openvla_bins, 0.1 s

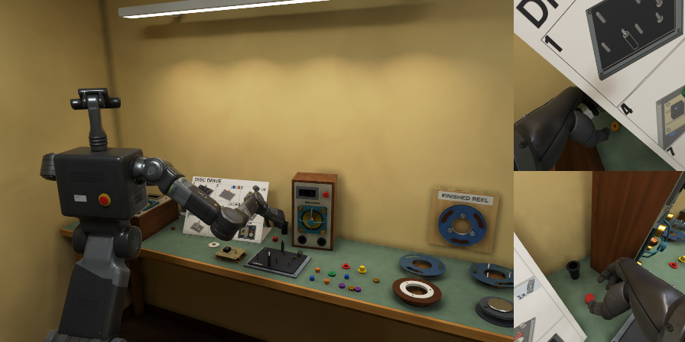R 85 255 1881, -3 70 71, 99 -5 9, 26, tips 15 19 124, 15 75 125, 7 44 74, -10 40 66, -21 39 59. L -374 201 2150, 2 96 26, -54 24 -81, 33, tips 15 -23 124, 23 -70 125, 6 -70 125, -10 -40 66, -21 -39 59. Base. Camera 836, -2 -96 -26

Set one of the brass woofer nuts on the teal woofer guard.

129 129 128 128 129 128 68 128 128 128 128 128 128 128 128 128 128 128 128 128 128 128 128 128 128 128 128 128 86 128 128 128 128 128 128 128 128 128 128 128 128 128 128 128 128 128 128
